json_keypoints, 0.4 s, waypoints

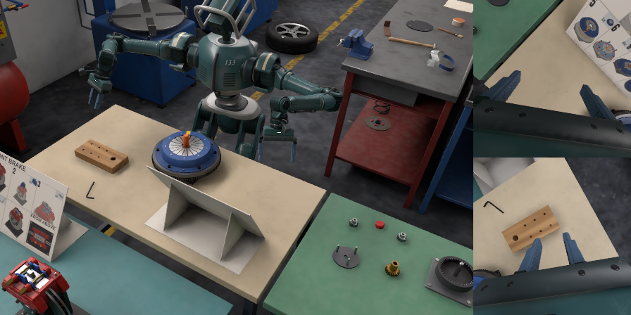R 477 -416 218, 39 -17 -90, -41 -91 0, 40. L 477 415 218, 39 17 -91, 40 -92 0, 110. Base. Camera 1747 732 1277, -72 -27 -63, -39 92 5
{"right": {"points": [429.6, -395.3, 326.4, 488.7, -388.6, 218.0, 464.5, -443.0, 217.8]}, "left": {"points": [430.3, 394.6, 326.9, 502.3, 354.9, 218.0, 450.9, 474.2, 218.0]}, "base": [0.0, 0.0, 0.000]}

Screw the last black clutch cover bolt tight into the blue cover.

{"done": true}
